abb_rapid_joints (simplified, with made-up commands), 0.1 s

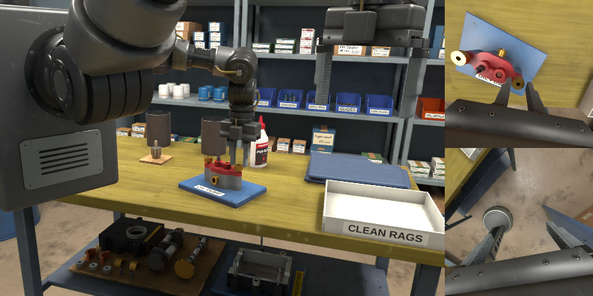R joints 5 135 7 121 -72 43 130, 329 -481 1347, 0 0 -100, 0 -100 0, 110. L joints 95 -14 -111 41 -79 20 165, 620 -4 1079, 0 0 -100, 33 -94 0, 30. Torso joints 886. Camera -160 -701 1422, 68 67 -28, 71 -71 3
T_ROB_R: MoveAbsJ [4.6,134.7,7.2,121.3,-72.2,43.5,129.6], v10, fine, tool0;
T_ROB_R: g_MoveTo 110.0;
T_ROB_L: MoveAbsJ [95.2,-13.7,-111.5,40.7,-78.5,20.4,164.8], v10, fine, tool0;
T_ROB_L: g_MoveTo 29.9;
Set_torso [886.0];

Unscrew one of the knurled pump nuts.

T_ROB_R: MoveAbsJ [4.5,134.6,7.2,121.5,-72.1,43.2,129.8], v20, fine, tool0;
T_ROB_L: MoveAbsJ [97.8,-13.3,-118.5,45.6,-72.7,26.5,142.7], v300, fine, tool0;
Set_torso [887.8];
